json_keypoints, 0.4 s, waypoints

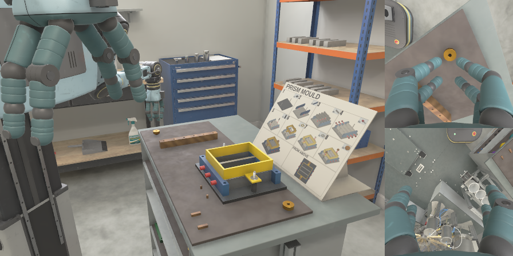R 426 -197 455, 0 0 -100, 0 100 0, 112, tips 19 -66 131, 19 66 131, -19 66 131, -19 -66 131. L -86 648 97, 1 -1 -100, -23 97 -1, 21, tips 19 19 131, 19 -19 131, -19 -19 131, -19 18 131. Base. Camera 658 -402 539, -44 82 -37, 89 46 -3
{"right": {"points": [425.9, -196.9, 574.6, 425.9, -262.7, 454.6, 426.2, -131.0, 454.6], "thumb": [18.6, -65.9, 131.2], "index": [18.6, 65.7, 131.2], "middle": [-18.6, 65.7, 131.2], "ring": [-18.6, -65.7, 131.2]}, "left": {"points": [-87.0, 649.1, 216.7, -90.4, 668.1, 96.5, -80.8, 628.0, 97.0], "thumb": [18.6, 18.6, 130.9], "index": [18.6, -18.7, 131.3], "middle": [-18.6, -18.6, 131.3], "ring": [-18.6, 18.3, 131.1]}, "base": [0.0, 0.0, 0.000]}

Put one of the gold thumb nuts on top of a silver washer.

{"right": {"points": [426.3, -196.8, 574.7, 426.2, -262.6, 454.7, 426.5, -130.9, 454.7]}, "left": {"points": [-91.3, 648.9, 147.9, -97.2, 668.5, 27.9, -86.0, 629.4, 27.9], "thumb": [18.6, 18.1, 131.4], "index": [18.6, -18.7, 131.4], "middle": [-18.6, -18.9, 131.2], "ring": [-18.6, 18.5, 131.2]}, "base": [0.0, 0.0, -0.001]}
